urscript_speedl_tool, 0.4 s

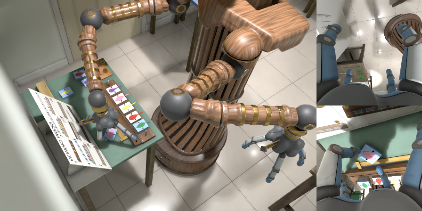R -179 1332 733, 11 99 0, 40 -4 92, 76, tips 0 -48 179, 146 0 157, 0 48 178, -144 0 160. L 514 1039 483, 0 100 0, -95 0 32, 195, tips 0 110 179, 110 0 179, 0 -110 179, -110 0 179. Camera 1383, 5 83 56, 100 -6 0

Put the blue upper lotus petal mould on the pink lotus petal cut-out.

speedl(in_tool([0.004, -0.003, 0.035, 0.00, 0.00, 0.00]), a=5) # right
rq_move(156) # right
set_thumb([0.000, 0.000, 0.000]) # right
set_index([0.000, 0.000, 0.000]) # right
set_middle([0.000, 0.000, 0.000]) # right
set_ring([0.000, 0.000, 0.000]) # right
speedl(in_tool([-0.001, 0.000, 0.000, 0.00, 0.00, 0.00]), a=5) # left
rq_move(0) # left
set_thumb([0.000, 0.000, 0.000]) # left
set_index([0.000, 0.000, 0.000]) # left
set_middle([0.000, 0.000, 0.000]) # left
set_ring([0.000, 0.000, 0.000]) # left
